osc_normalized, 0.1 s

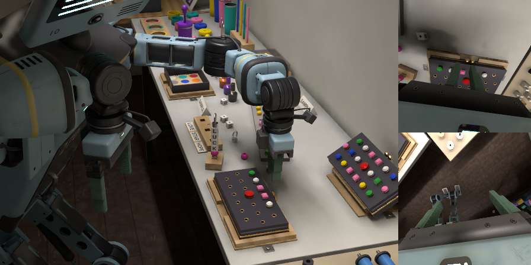R 332 -314 260, 0 0 -100, 0 -100 0, 110. L 585 49 90, 0 0 -100, 39 -92 0, 23. Base. Camera 670 -1060 827, -20 84 -50, 97 24 0

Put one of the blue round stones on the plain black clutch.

[0.000, 0.000, 0.000, 0.000, 0.000, 0.000, -1.00, -0.004, 0.142, 0.005, -0.001, -0.002, -0.026, 0.58, 0.000, 0.000, 0.000]
